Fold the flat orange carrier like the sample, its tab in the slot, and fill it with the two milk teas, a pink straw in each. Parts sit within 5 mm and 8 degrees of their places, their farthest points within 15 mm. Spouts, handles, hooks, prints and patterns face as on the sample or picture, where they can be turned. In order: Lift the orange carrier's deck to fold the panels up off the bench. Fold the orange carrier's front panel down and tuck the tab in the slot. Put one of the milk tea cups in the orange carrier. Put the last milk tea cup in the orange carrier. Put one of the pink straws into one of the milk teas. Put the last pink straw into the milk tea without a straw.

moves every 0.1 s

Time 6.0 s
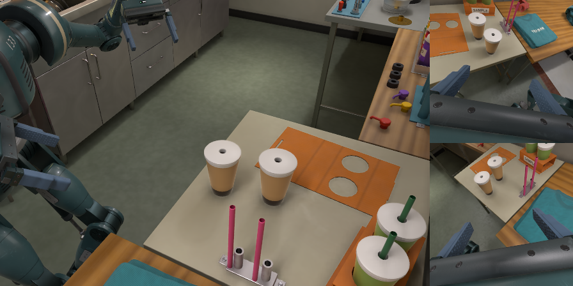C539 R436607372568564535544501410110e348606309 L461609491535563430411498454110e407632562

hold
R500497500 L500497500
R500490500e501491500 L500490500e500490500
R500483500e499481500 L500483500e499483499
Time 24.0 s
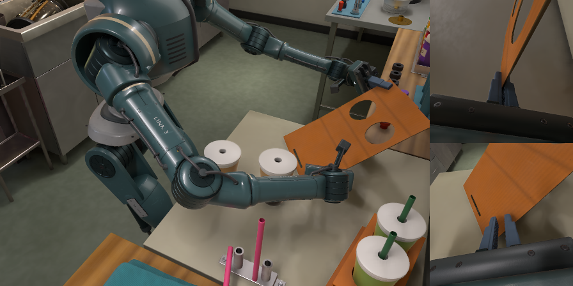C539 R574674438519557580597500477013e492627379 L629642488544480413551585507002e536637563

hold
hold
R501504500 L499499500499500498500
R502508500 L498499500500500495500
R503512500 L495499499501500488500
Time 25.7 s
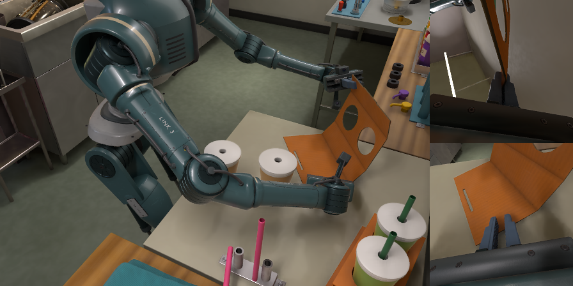C539 R577684438519557580597500477013e496631385 L601637485503462408597478512002e531644560

L474501496503500470500
L473503496504500469500
L474504496504500469500
L476506496504500469500
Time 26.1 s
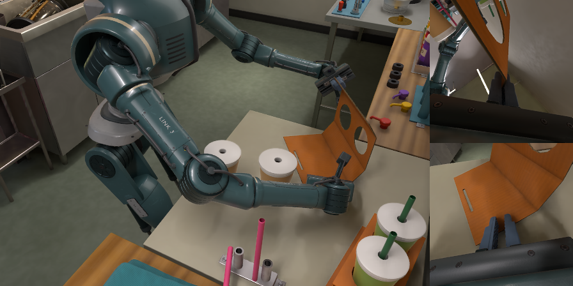C539 R577684438519557580597500477013e496631385 L589638484486470406577437509002e529645564

L476508496503500469500
L477510496503499470500
L477511496504499469500
L479512496504499469500
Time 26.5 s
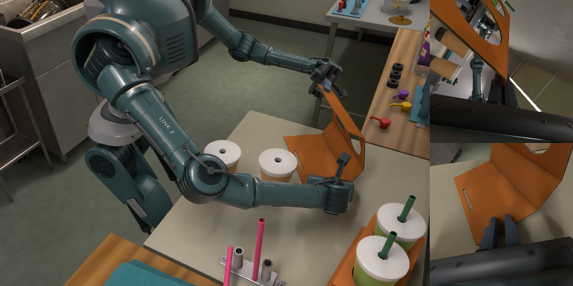C539 R577684438519556580597500477013e496631385 L579642482475484404541409504002e526646567

L481513497503499469500
L483515497503499470500e490505507
L483516497503499470500
L484517497503499469500
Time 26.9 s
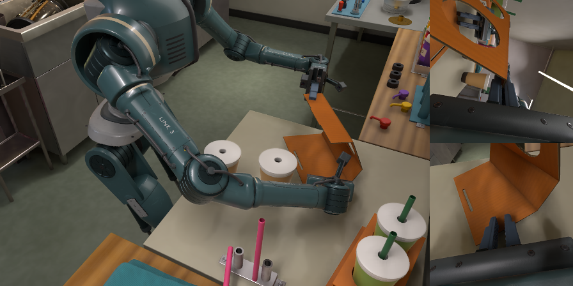C539 R577684438519556580597500477013e496631385 L570649482472502404497400499002e522647571

L487517497503499469500
L488518497503499470500
L489519497503499470500
L490519497503499470500
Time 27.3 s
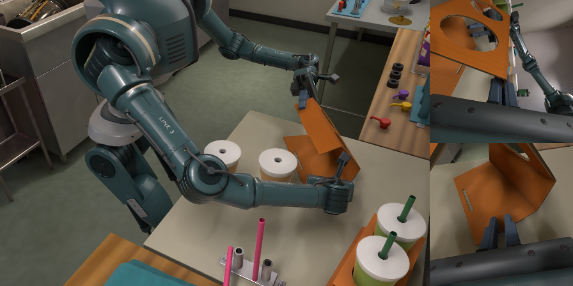C539 R577684438519557580597500477013e496631385 L565657481476519405453412494002e517648576

L492520497503499469500
L493520497503499469500
L495519497502499470500
L496519497502499470500
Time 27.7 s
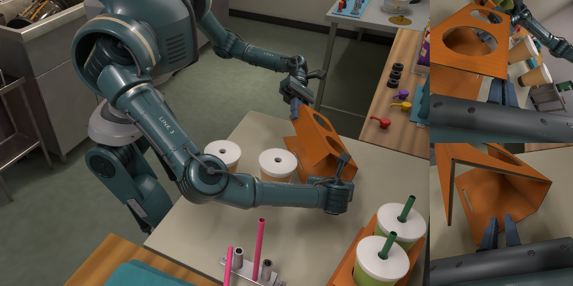C539 R577684438519557580597500477013e496631385 L561665481488533406419443490002e511649580

L498518497502500471500
L500516497502500474500
L500515498501500476500
L500514498501500477500
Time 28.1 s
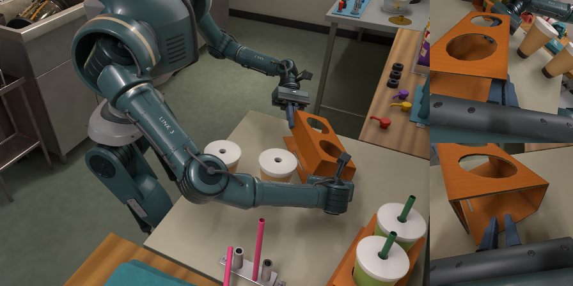C539 R577684438519557580597500477013e496631385 L561672481502539408403478488002e506650582

L501513498501500479500
L500512497500500484500
L499511497500500490500
L499507497499500495500
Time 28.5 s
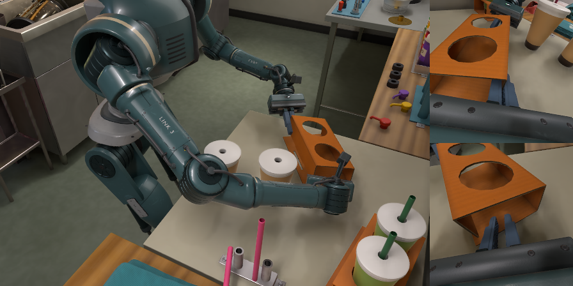C539 R577684438519557580597500477013e496631385 L561677481510540409401499488002e502652583

L500505497499500498500
hold
hold
L501500498498500500500
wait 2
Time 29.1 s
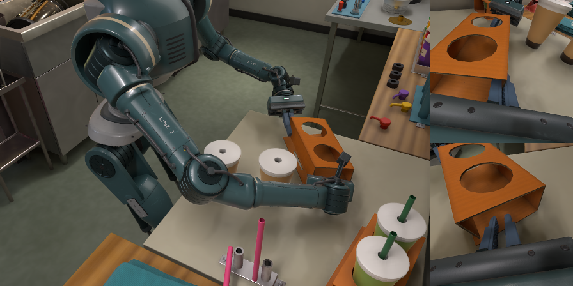C539 R577684438519557580597500477013e496631385 L560678481511540409401500488002e501652583

L500502497
L500505497
L500508497
L500509497
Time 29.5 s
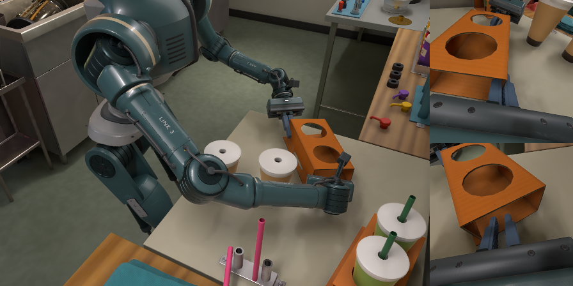C539 R577684438519557580597500477013e496631385 L560681481511541409401501488002e500653582

L500508497
L500506497
L500504497
hold
L500502497
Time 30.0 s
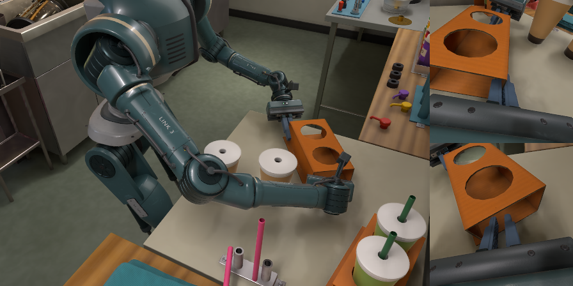C539 R577684438519557580597500477013e496631385 L560683481512540409401501488002e500653581

hold
hold
R500504499 L500501498498500501524
R500501497497500501500
R501497492494500501500 L501500498
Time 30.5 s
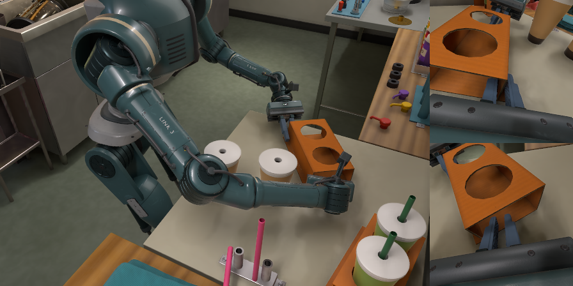C539 R577684437518559579597500478013e496630384 L560683480511540409401501488018e499654581

R502491488492501502500 L501499501
R503484486488501503500 L500498508
R503480486485500503540 L498498516
R502474488486499503540 L497495526e489493515
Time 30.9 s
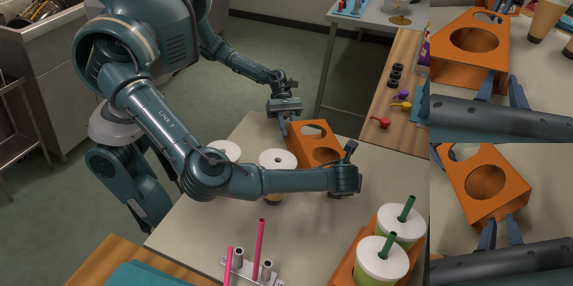C539 R578676431516573567597500477023e497622380 L560682485511539409401500488026e498653583

R502468492489500503540 L496491533500500500540
R504463497494500502540 L496481534500500500540
R506461502497500501540 L496472529500501500540
R508467505499500500540 L494466513502500500540
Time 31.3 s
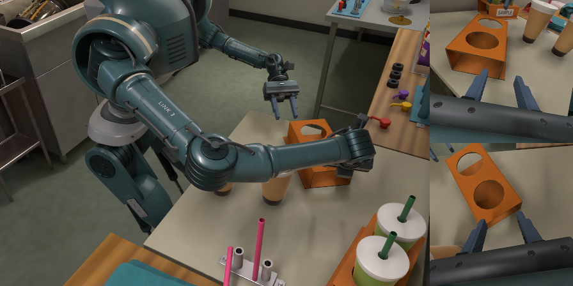C539 R580660430514579560597500477059e499612377 L558672498511540409401500488052e494646594

R508474506500500500540 L491464496504499501540
R506484505500500500540 L488468478506499501540
R504492503500500500537 L485473464507498502540e523499492
L481477455509498502535e525514476
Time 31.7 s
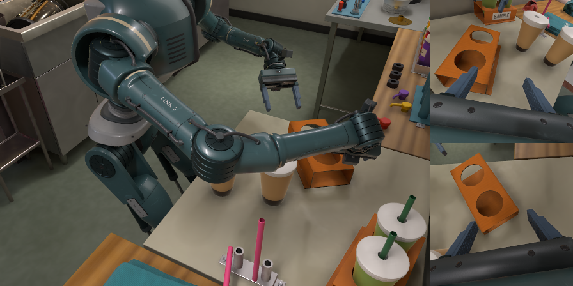C539 R582654432514579559597500477095e502608379 L552659487512548413401500486088e501640596

L478481452510498502500e527523462
L477483452510497502500e527526451
L474483453510496502500e527525442
L471484454510497502500
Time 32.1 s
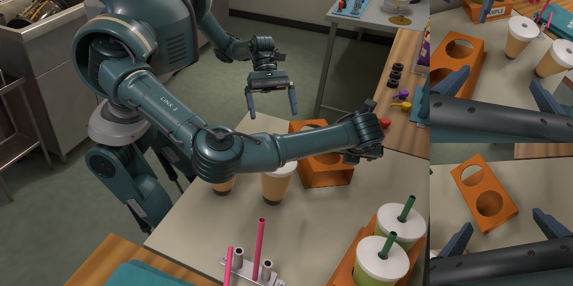C539 R582654432514579560597500477109e502608379 L541651466514561422402499482110e513651575

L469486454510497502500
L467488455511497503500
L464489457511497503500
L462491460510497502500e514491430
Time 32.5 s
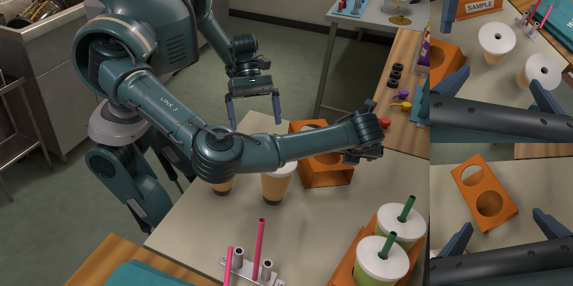C539 R582654432514579560597500477109e502608379 L526645446515573433403499477110e523654543

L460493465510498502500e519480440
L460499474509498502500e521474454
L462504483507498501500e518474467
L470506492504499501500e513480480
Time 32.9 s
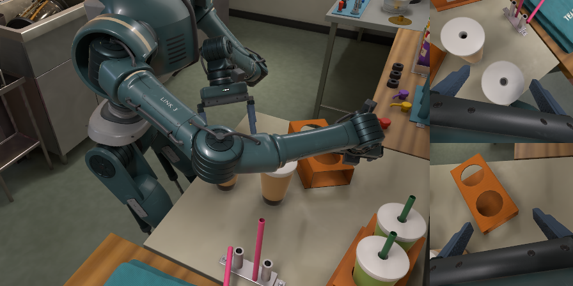C539 R582654432514579560597500477109e502608379 L509645436516581443403501474110e531644522

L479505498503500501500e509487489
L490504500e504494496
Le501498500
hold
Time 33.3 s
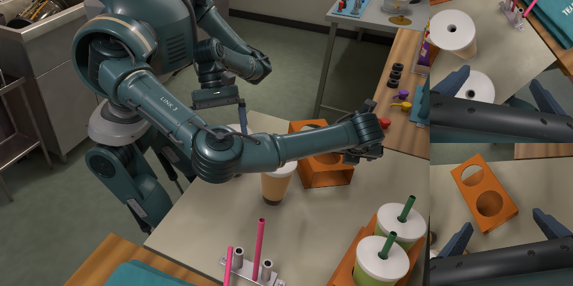C539 R582654432514579560597500477109e502608379 L505647435515582445403500474110e533640519

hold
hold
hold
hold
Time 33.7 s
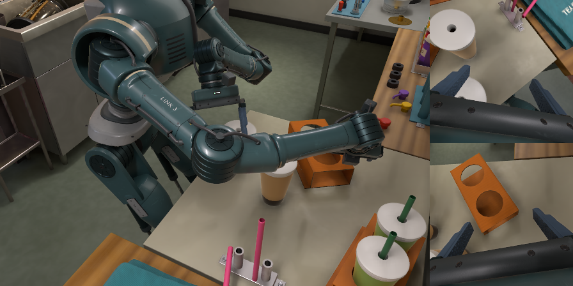C539 R582654432514579560597500477109e502608379 L505647435515582445403500474110e533640519

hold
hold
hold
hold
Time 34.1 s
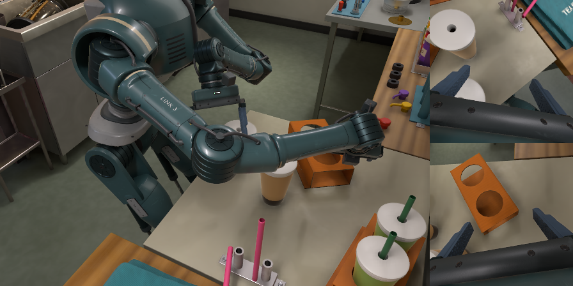C539 R582654432514579560597500477109e502608379 L505647435515582445403500474110e533640519

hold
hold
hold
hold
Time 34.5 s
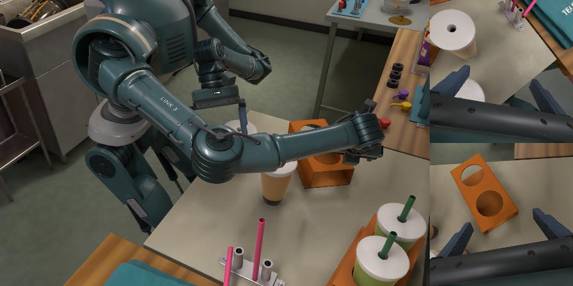C539 R582654432514579560597500477109e502608379 L505647435515582445403500474110e533640519

hold
hold
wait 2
R497496494500499500500 L503497505500503500500e510492507
R493491486 L506493510500508500500e519484516
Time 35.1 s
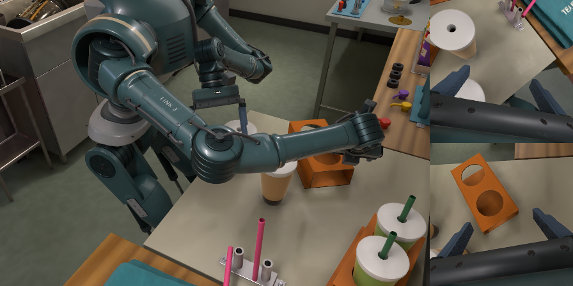C539 R582654431514579560597500477109e502608378 L506646436514582444403500476110e535639520

R485485478500498500500 L512490517500514500500e521484528
R476482472499496500500 L516488524500519501500
R464482471498495500500 L518491530500523501500
R455484474498495501500 L519497532500525500500
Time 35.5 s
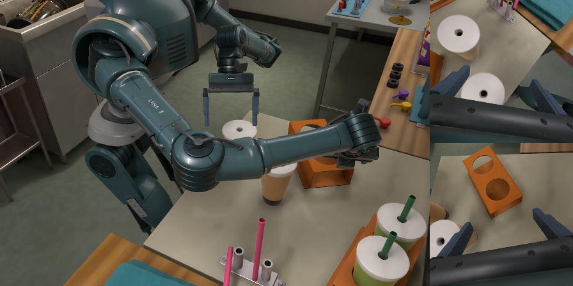C539 R571647420511580559598499482109e492605369 L512642446498582443400499503110e543633536

R448489481498495501500 L518504529500523500500
R446495490499495501500 L515510524500519500500
R449502500499495501500e461494482 L510512517500513500500
R458506507499496500500 L506510510500507500500
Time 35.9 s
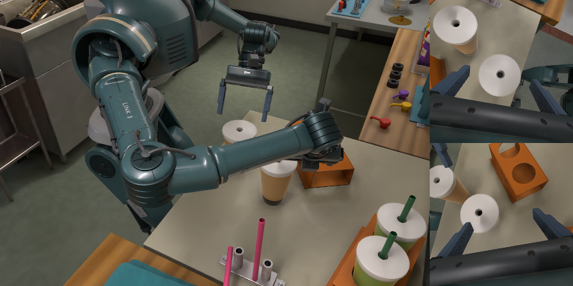C539 R551644414507581558599500488109e474602359 L518645456483582445404500529110e543631554

R470507509499497500500 L503506504500504500500
R481506509500498501500 L501502501
R491504505
hold
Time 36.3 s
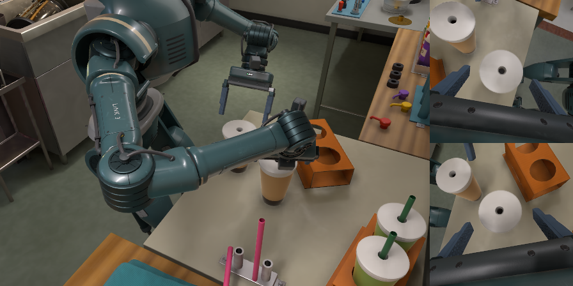C539 R539647418505582557600500492109e468602357 L519647458480582446406500535110e542632555

R500500500
hold
R500501501 L500501500
R500504504 L499505498
R500509508 L498510494
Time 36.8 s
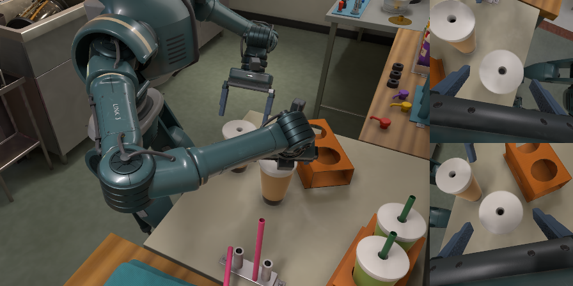C539 R539648419505582558600500492109e468602357 L519648457480582446406500534110e542632555

R500517512 L496518489
R501522516499500500497 L495523486500500500497
R501522517 L495522486500500500496
R501521515500500500497 L496519488
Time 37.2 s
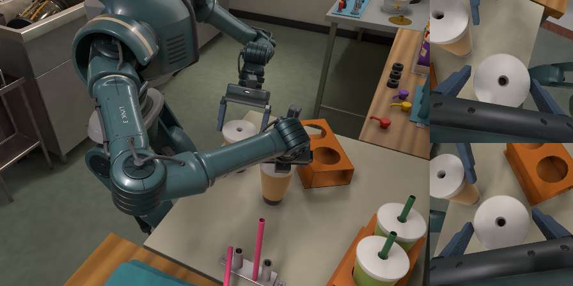C539 R539657426504582557600500492103e471605358 L517657452480582446406500534106e540636551

R501515510 L497512492500500500497
R501509506500500500497 L498506496
L499502498500499500497
hold
